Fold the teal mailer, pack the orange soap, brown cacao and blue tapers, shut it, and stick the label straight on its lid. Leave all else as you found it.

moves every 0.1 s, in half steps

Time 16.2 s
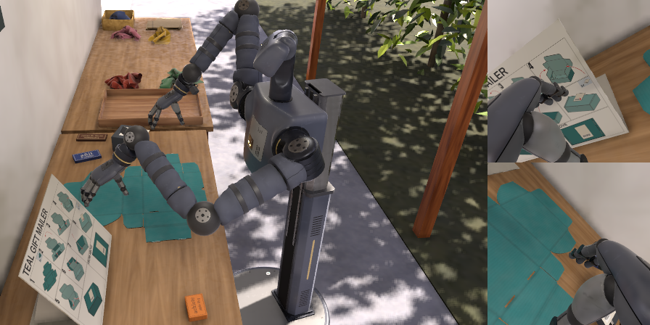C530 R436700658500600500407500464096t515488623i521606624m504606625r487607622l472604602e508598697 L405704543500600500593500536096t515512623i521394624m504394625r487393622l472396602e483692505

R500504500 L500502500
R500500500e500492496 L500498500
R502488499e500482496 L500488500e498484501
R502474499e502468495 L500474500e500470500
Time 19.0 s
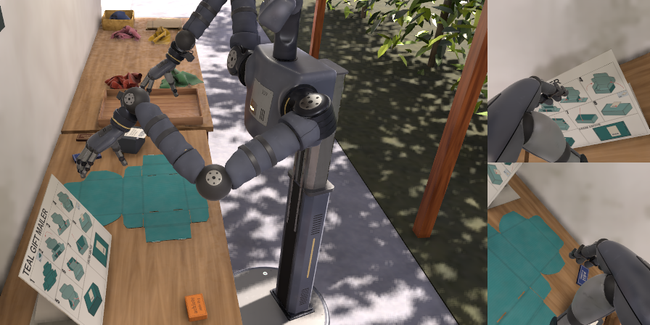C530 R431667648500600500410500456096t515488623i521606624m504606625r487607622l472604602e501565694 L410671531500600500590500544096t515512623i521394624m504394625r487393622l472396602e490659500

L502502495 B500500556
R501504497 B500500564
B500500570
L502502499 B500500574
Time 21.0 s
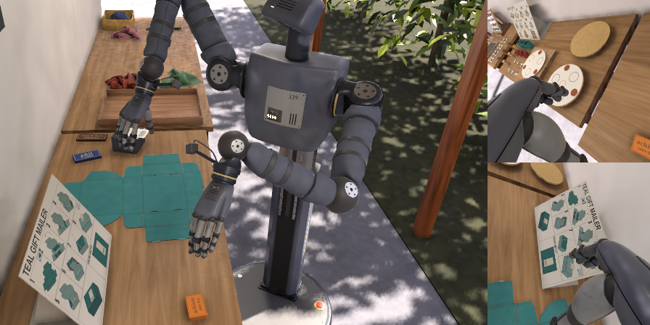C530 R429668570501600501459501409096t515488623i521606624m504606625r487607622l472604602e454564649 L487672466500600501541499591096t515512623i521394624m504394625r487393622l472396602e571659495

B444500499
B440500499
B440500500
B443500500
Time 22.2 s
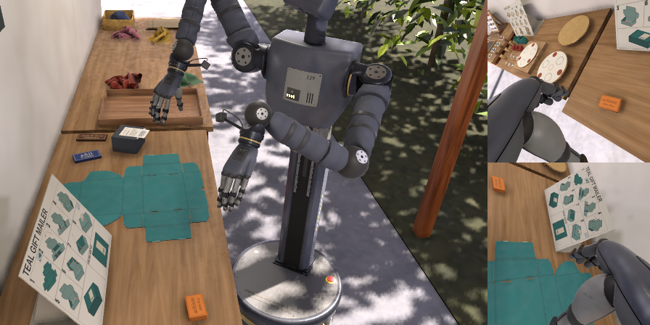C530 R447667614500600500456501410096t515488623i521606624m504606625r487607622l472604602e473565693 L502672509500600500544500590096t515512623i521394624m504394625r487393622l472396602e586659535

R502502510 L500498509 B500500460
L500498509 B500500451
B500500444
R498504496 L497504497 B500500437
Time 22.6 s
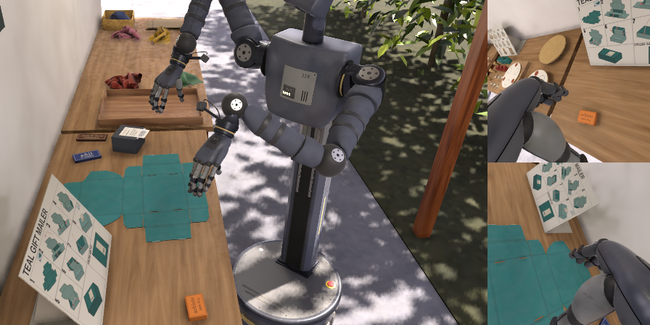C530 R443667637500600500442500419096t515488623i521606624m504606625r487607622l472604602e481565706 L480671524500600500558500581096t515512623i521394624m504394625r487393622l472396602e569659534

R499502498 B500500432
R501502502 B500500427
B500500423
L502500504 B500500420
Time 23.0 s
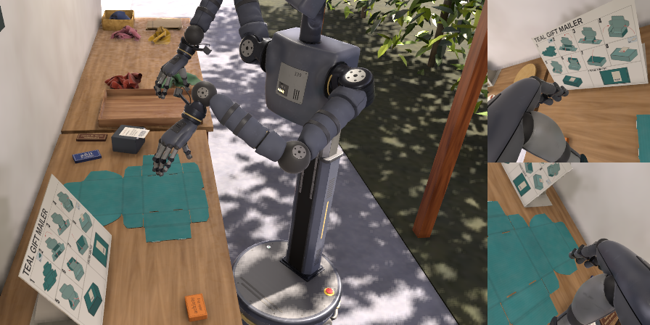C530 R444667666500600500425500434096t515488623i521606624m504606625r487607622l472604602e496564724 L454671547500600500575500566096t515512623i521394624m504394625r487393622l472396602e544659537

B500500420
L500502500 B500500421
B500500422
B500500425
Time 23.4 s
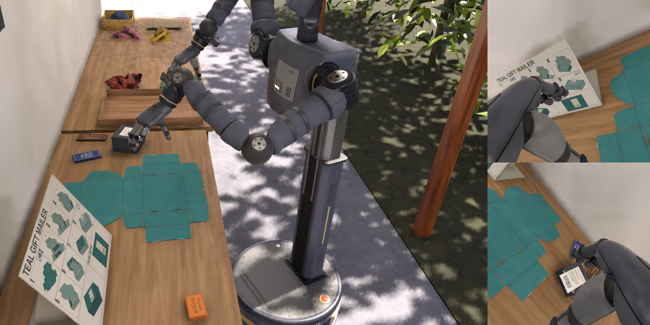C530 R452667695500600500411500454096t515488623i521606624m504606625r487607622l472604602e517564739 L434671578500600500589500546096t515512623i521394624m504394625r487393622l472396602e519659546

B500500429
B500500435
B500500441
L501502497 B500500449
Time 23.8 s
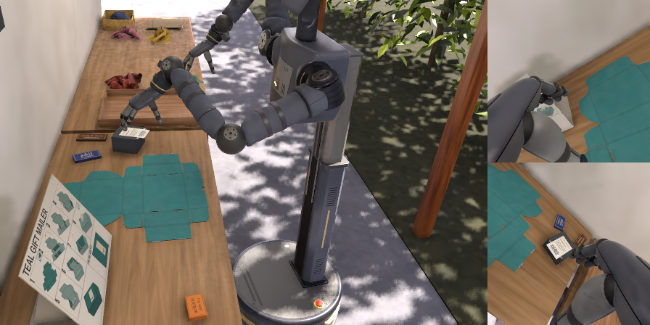C530 R462667715500600500405500470096t515488623i521606624m504606625r487607622l472604602e537564748 L424671603500600500595500530096t515512623i521394624m504394625r487393622l472396602e500659559

B500500457
L500502496 B500500466
B500500476
R498504496 L501502497 B500500486
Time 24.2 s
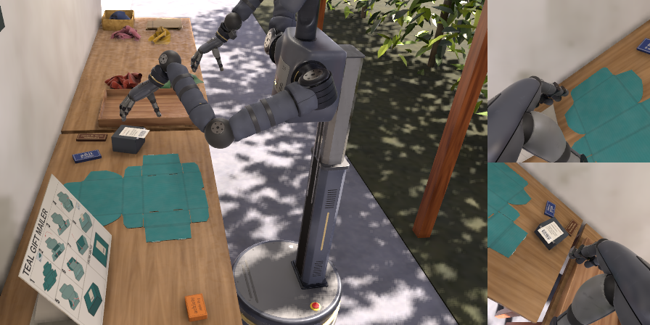C530 R471667727500600500402500481096t515488623i521606624m504606625r487607622l472604602e548564751 L420671619500600500598500519096t515512623i521394624m504394625r487393622l472396602e490659567

R498504495 L502502495
hold
R501502497
L500502500
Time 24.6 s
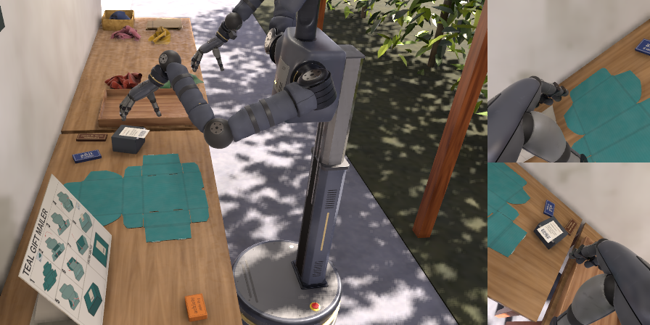C530 R471667726500600500402500481096t515488623i521606624m504606625r487607622l472604602e549565752 L420671619500600500598500519096t515512623i521394624m504394625r487393622l472396602e490659567

hold
hold
hold
Re512514517
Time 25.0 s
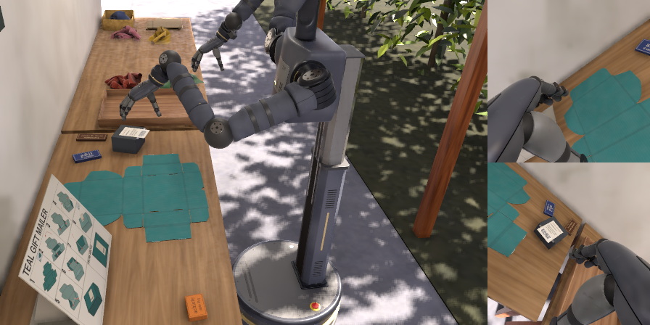C530 R471667727500600500402500481096t515488623i521606624m504606625r487607622l472604602e549565752 L420671619500600500598500519096t515512623i521394624m504394625r487393622l472396602e490659567

Re523534536
Re526546543
Re526552543
Re525556541
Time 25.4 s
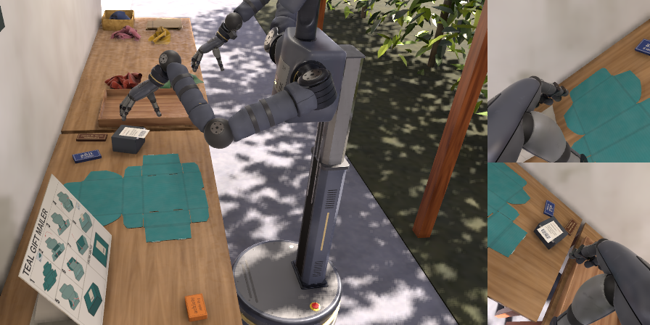C530 R471667727500600500402500481096t515488623i521606624m504606625r487607622l472604602e554574761 L420671619500600500598500519096t515512623i521394624m504394625r487393622l472396602e490659567

Re523558540
Re520560539
Re516560536
Re514560531
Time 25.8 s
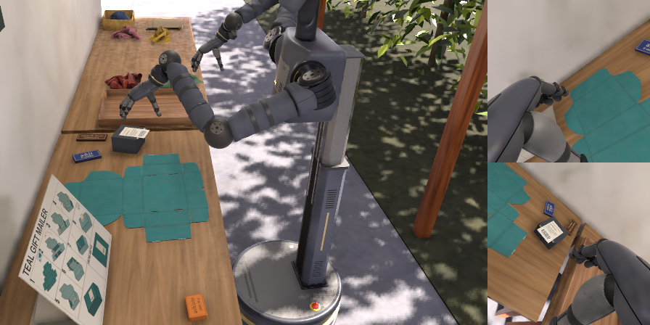C530 R471667726500600500402500481096t515488623i521606624m504606625r487607622l472604602e558588769 L420671619500600500598500519096t515512623i521394624m504394625r487393622l472396602e490659567

R492508497e496562530 L500506496
R457526482502500499500e437568539 L499524483497500499500e505492476
R424544464504500498500e379584543 L497546469497500497500e510496465
R427564434505500498500e356612536 L493564455497500497500e519514463
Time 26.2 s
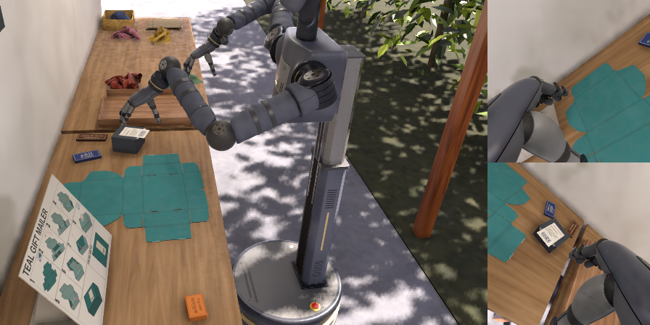C530 R461674721501600501402501481096t515488623i521606624m504606625r487607622l472604602e545603778 L420677615501600498598499519096t515512623i521394624m504394625r487393622l472396602e491659563

R441574413506500499500e353642516 L492574449496500495500e525526467
R445574413507500501500 L496574447496498495500e526526471
R441570423506500499500 L500572447496498495500e527530477
R433570425506500499500 L500574445494500496500e529534481
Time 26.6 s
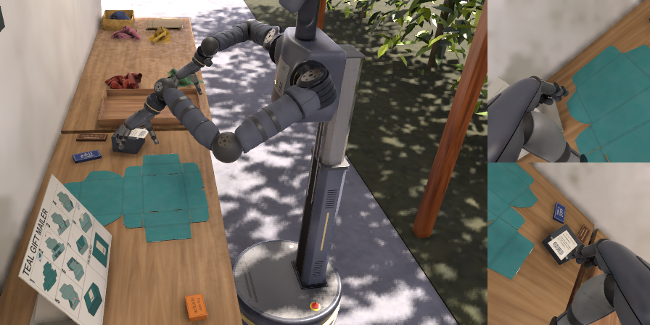C530 R448689703502600506402504481096t515488623i521606624m504606625r487607622l472604602e516638776 L419693603505600495598497520096t515512623i521394624m504394625r487393622l472396602e497665557

R424574420506500499500 L496578443494500496500e528530479
R418578416506500499500 L494582443496498495500e527522477
R418580414507498501500 L495584441494498496500
R418578416507498501500 L497580440494500496500
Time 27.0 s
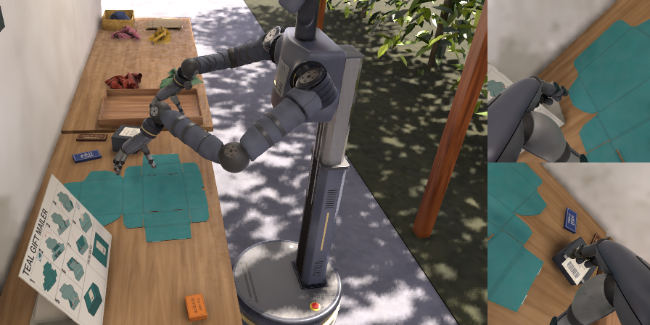C530 R430706685504599510402506481096t515488623i521606624m504606625r487607622l472604602e496665757 L418711590508599490598494521096t515512623i521394624m504394625r487393622l472396602e503671552

R422578419507500501500 L498580442494500496500
R420578420507500501500 L497582444495500498500
R418578421506500499500 L497584444495498498500
R418580421504498500500 L498586451496498495500
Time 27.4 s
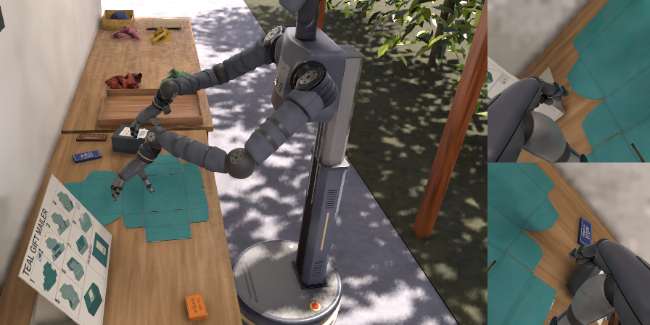C530 R415720670505599515402508482096t515488623i521606624m504606625r487607622l472604602e484676733 L417726579510599487597493521096t515512623i521394624m504394625r487393622l472396602e507675551

R421584422505498502500 L497590460497500497500
R436596437505500502500e472508394 L499590474497500499500
R454612457e488510409 L501582487
R474602481502500504500 L501564497
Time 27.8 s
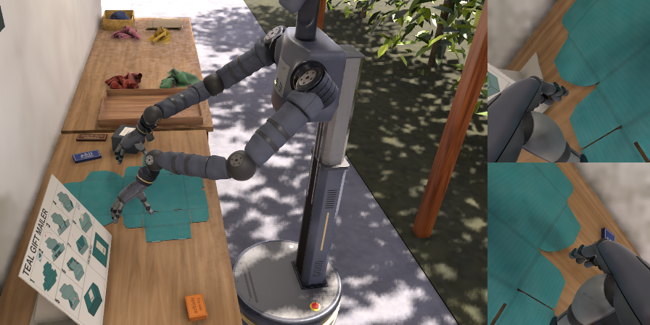C530 R400744655506598519402510482096t515488623i521606624m504606625r487607622l472604602e478678709 L417747572513598485597491522096t515512623i521394624m504394625r487393622l472396602e508679555

R492576497 L501544502
R497542503 L501524502
hold
R499504503
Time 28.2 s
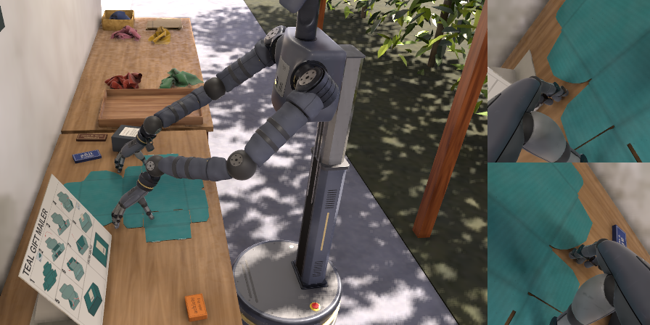C530 R400751655505598519402509481096t515488623i521606624m504606625r487607622l472604602e479681703 L417751573512598485597492522096t515512623i521394624m504393625r487393622l472396602e508681557

L500504500
hold
L500504500
R498504501
R498506501
hold
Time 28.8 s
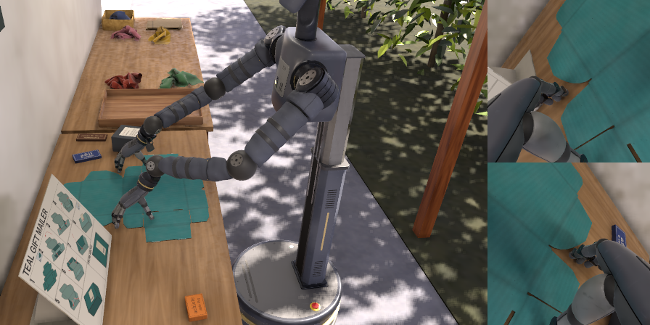C530 R400751655504598519402508481096t515488623i521606624m504606625r487607622l472604602e479681704 L417751573512598485597492522096t515512623i521394624m504393625r487393622l472396602e508681557

R499506503
Rm500501500
hold
R505506502 L503504501
R517506503 L517504503
R531506506 L531504506e521504473
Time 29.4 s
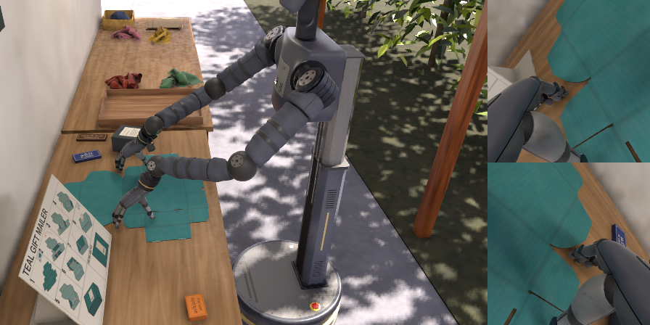C530 R401751656504598519402508481096t515488623i521606624m504608625r487607622l472604602e480681705 L418751573511598485597492522096t515512623i521394624m504392625r487393622l472396602e509681556

R541504508 L540504506m500502501
R548504509 L545504506
R551504510m500498501 L550504508m501502501
R551504510 L552504509m501503501
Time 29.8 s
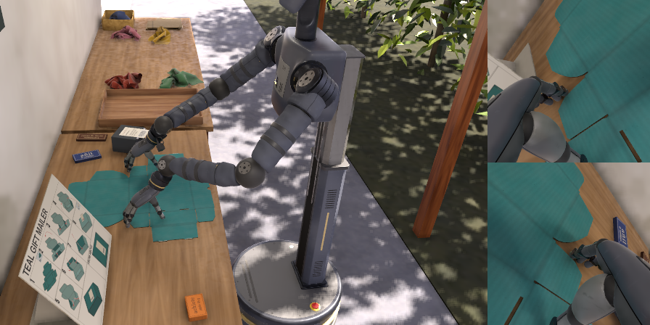C530 R409751657504598519402508481096t515488623i521607624m504608625r487607622l472604602e484685713 L426751574511598485597492522096t515512623i521394624m504392625r487393622l472396602e516683550

R548504509m500498501 L550504508
R545504508m500497500e514504531 L545504506m500503500
R540506506 L538504507i500501500
R530496504 L531494506
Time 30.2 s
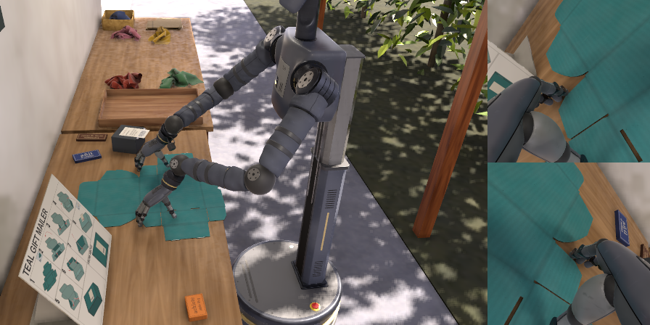C530 R420751659504598519402507481096t515488623i521607624m504606625r487607622l472604602e488687720 L438751576511598485597492522096t515512623i521394624m504395626r487393622l472396602e523685545

R513470499499496498500i500499501 L519464507500500500500
R502448490499486498500 L517438514501500508500m500499500e509486472
R513454476497466499500m500501500 L546438539503502521500m500498500e535496467
R531472466495448498500 L582456560502504530500e565514473
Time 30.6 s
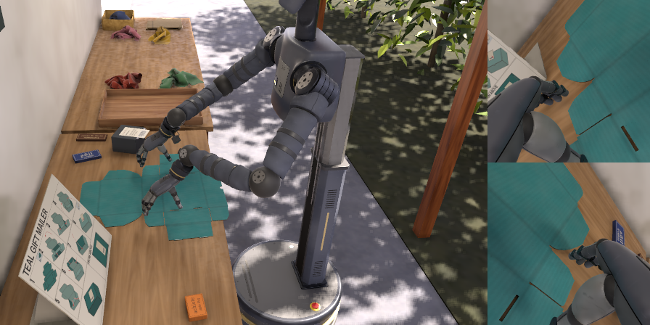C530 R423743657502598518405508469096t515488623i521604625m504605625r487607622l472604602e488684724 L444740580504599486598499521096t515512623i521395624m504395626r487393622l472396602e528684540

R541486464495440498500i500502499 L603472572503504536500e579526484
R545496462495438498500 L608482574504502538500e581532494
R544504461493436499500 L608488574504502538500e580534503
R540504462493436499500 L606492571505504540500e580534512
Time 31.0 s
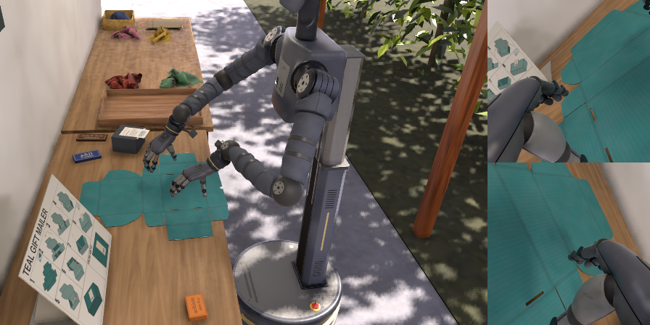C530 R432741648496599514430507429096t515488623i521602625m504606625r487607622l472604602e487681730 L466734596476596488595526519096t515512623i521395624m504394626r487393622l472396602e545691538

R540502462493438499500 L608500565500504544500e584532517
R543502463495438498500 L610506554497502547500e585528523
R542500461495438498500 L607514542494502551500e579520524
R542504461493438499500 L598522528490502551500e563516524
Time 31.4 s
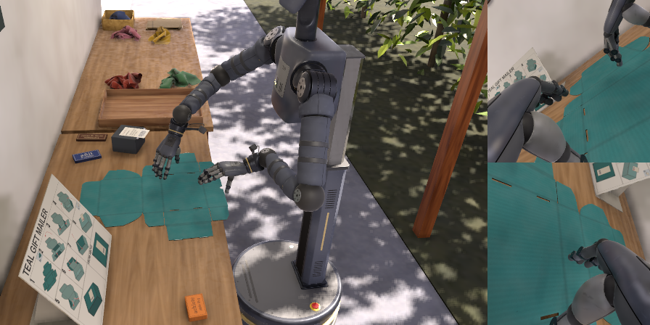C530 R440741641492599508464505407096t515488623i521602625m504606625r487607622l472604602e483676731 L485734607448585488583553518096t515512623i521395624m504394626r487393622l472396602e563697542

R540510462493438499500 L582522522492502545500
R535524467495444498500 L563518518494502536500
R522546477497462497500 L535512509
R512562488497482499500 L511506504498500505500
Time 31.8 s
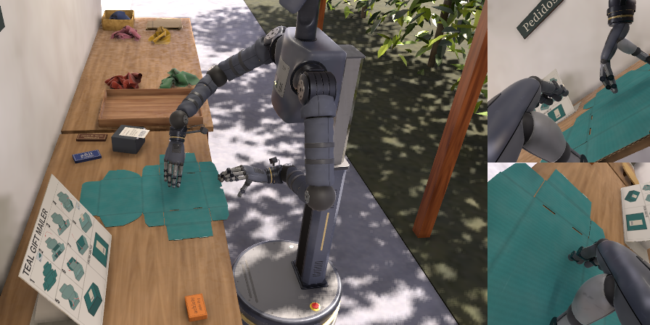C530 R448746633491600500509500400096t515488623i521602625m504606625r487607622l472604602e480676725 L500736610425565485563576513096t515512623i521395624m504394626r487393622l472396602e570699547

R505554496
R500536500500498500500
hold
Ri500505498m500501501
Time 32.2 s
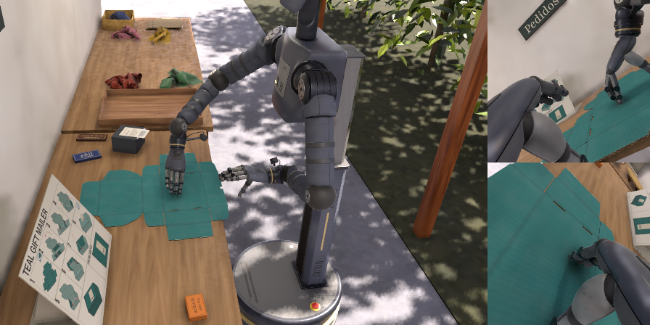C530 R449752632491600497512498401096t515488623i520602625m503606625r487607622l472604602e482679723 L501736611425564484562577513096t515512623i521395624m504394626r487393622l472396602e570699547

Ri501506498m501501501 L497504497
Ri501507498
Rm501502501
hold
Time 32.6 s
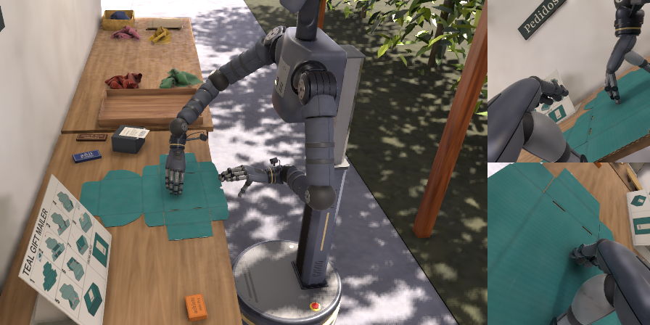C530 R449752632491600497512498401096t515487623i521608623m504605625r487607622l472604602e482679723 L501736611425564484563577513096t515512623i521395624m504394626r487393622l472396602e570699547

Ri500499500 L497504499
Ri500498501
Ri500498501 L496504500
Rm500503501
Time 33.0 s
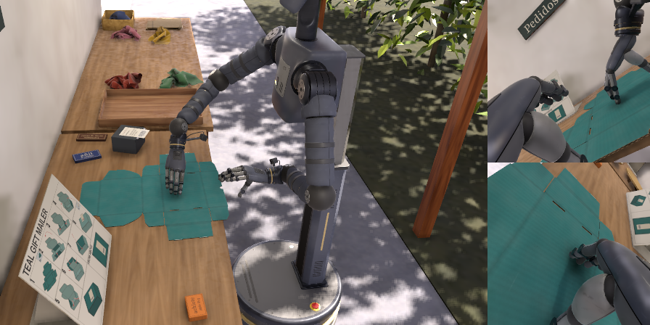C530 R449752632491600497512498401096t515487623i521607624m504605625r487607622l472604602e482679723 L501737611425564484563577513096t515512623i521395624m504394626r487393622l472396602e570699547

hold
R501520502t501501500
R501526502 L497518497499500503500
R501532502 L493540499500500509500
R502536504m500504501 L482556499499500512500
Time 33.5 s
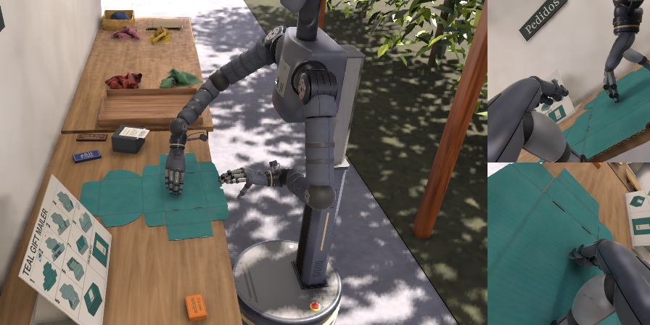C530 R449752631490599496512497401096t515486622i521606624m504605625r487607622l472604602e482679723 L500740611423561484560579513096t515512623i521395624m504394626r487393622l472396602e570700549

Rm500505501 L471558498499498512500
Rt500504501 L462544493499498507500
Rm500506501 L457522491499500503500
Rm500507501 L458508490
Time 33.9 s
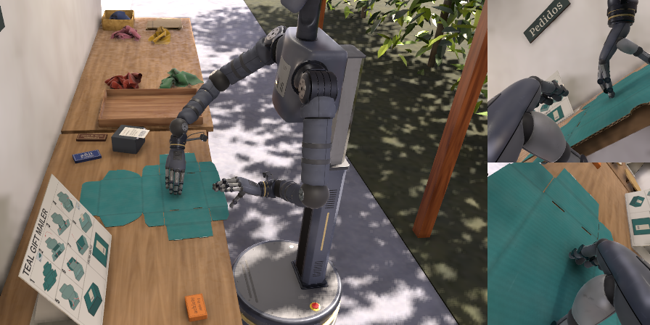C530 R449752631490599496512497401096t515486622i521606624m504605625r487607622l472604602e482679723 L493748610419556483554583512096t515512623i521395624m504394626r487393622l472396602e566703554

Rt501505501 L465500490e479498492
L474490492
Rt501505501m500507501 L485482496
Rt500505501 L489472496
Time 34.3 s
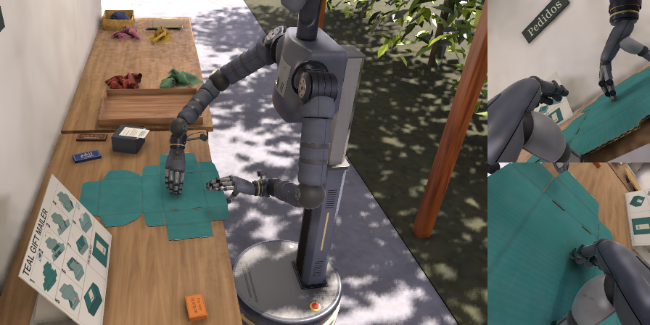C530 R449752632490599496512497401096t515487622i521606624m505606626r487607622l472604602e482679723 L488746609419556483555583512096t515513623i521395624m504394626r487393622l472396602e563702552

Rt500506501 L489468496501500497500
Rm499506500 L482464495503500492500
Rt500505501 L475460494503500488500t500497501
L463460490503500483500t500494502
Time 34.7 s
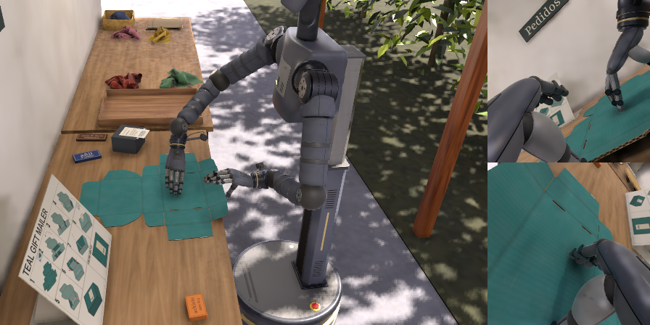C530 R449752632490599496512497401096t515488622i521606624m504607626r487607622l472604602e482679723 L486738609422560483559580513096t515518621i521395624m504394626r487393622l472396602e563700548

L453462488504500480500t500492503
Rt500504501 L443468486505500478500t500491503e470486478
L436478485506500473500t501490503e463486481
L429490484506500473500t501490503e459488488
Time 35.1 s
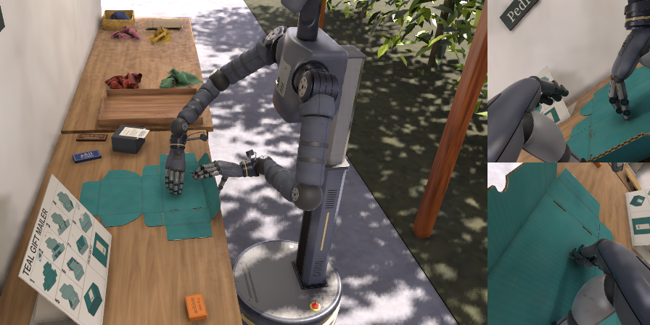C530 R449752632490599496512497401096t515488622i521606624m503607626r487607622l472604602e482679723 L476730606434573486572568515096t514515622i521395624m504394626r487393622l472396602e558697544

Rt501504501 L426502483506500473500t501491503e457490493
Rm500506500 L426514481507498471500t502490503e453490497
Rt501505501 L426526481508498468500e450490501
Rm501505499 L431536483507500471500e452490502
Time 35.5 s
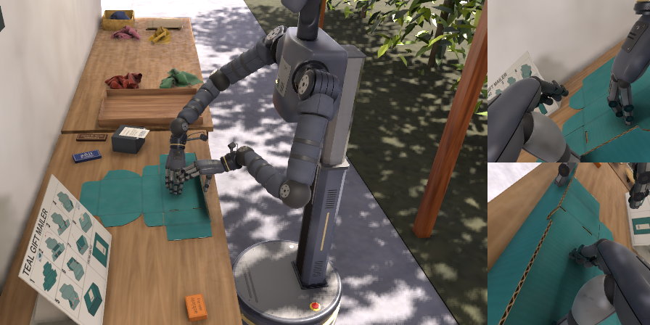C530 R449752632490599496511498401096t515488622i521606624m503607626r487607622l472604602e482679723 L463732604451587489585550518096t515512623i521395624m504394626r487393622l472396602e548695543

L441542485506500473500
L455540487505500478500
L467532491505500482500
Rm501505501 L479526492503498488500
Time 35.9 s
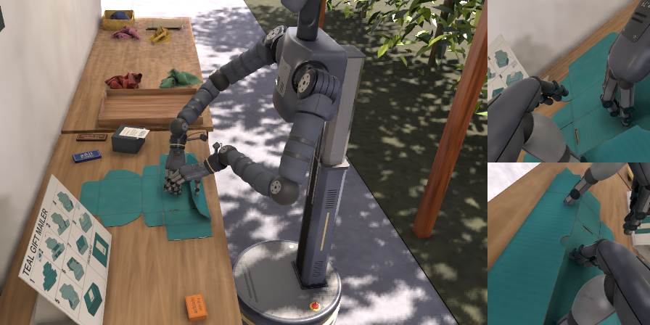C530 R449752632490599497511498401096t515488622i521606624m504607624r487607622l472604602e482679722 L455738602467594494592534519096t514513622i521395624m504394626r487393622l472396602e541694544

Rt501504501 L486522493501498493500
Rm501504501 L489520494500498496500
L489520494500498496500t503490503
L496514495501498488500
